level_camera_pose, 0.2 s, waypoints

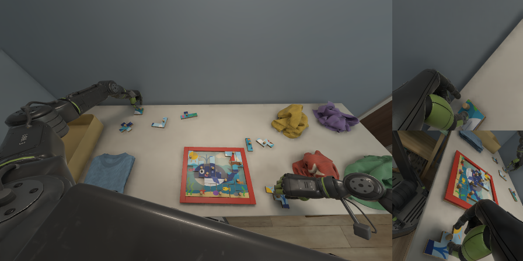R 334 559 95, 0 100 0, -97 0 26, 14, tips 15 26 124, 15 68 126, 7 44 74, -10 40 66, -22 39 59. L -350 559 597, 0 100 0, -29 0 -96, 15, tips 15 -26 125, 15 -67 126, 6 -44 74, -10 -40 66, -22 -39 59. Base. Camera 605, 0 81 59, 100 0 0
R583640274500600500403500526014t500500500i500500500m500500500r500500500l500500500 L412640399500600500471500404015t500500500i500500500m500500500r500500500l500500500 B500500500

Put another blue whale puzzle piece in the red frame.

Ri500500499 L412642399500600501471501404006t500493500i500506500l501500500
